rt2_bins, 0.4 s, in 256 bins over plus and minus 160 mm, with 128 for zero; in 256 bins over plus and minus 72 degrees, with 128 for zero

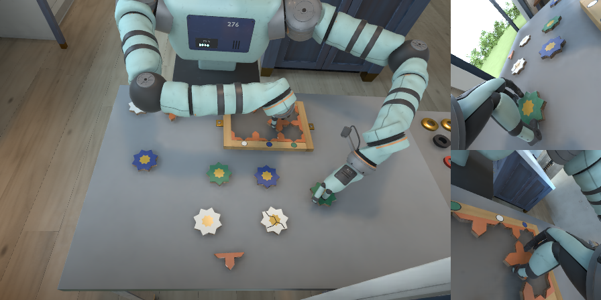R 327 188 881, 0 0 -100, -70 71 0, 18, tips 13 18 105, 13 61 105, 5 37 53. L 557 279 867, 0 0 -100, -63 78 0, 33, tips 12 -8 93, 13 -70 92, 5 -38 53. Base. Camera 843 -25 1482, -56 7 -83, 1 100 7

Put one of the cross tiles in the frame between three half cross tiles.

0 128 127 129 128 128 128 180 128 124 128 128 132 128 128 128 128 128 128 128 128 128 128 199 128 128 128 128 128 128 128 128 128 128 128 128
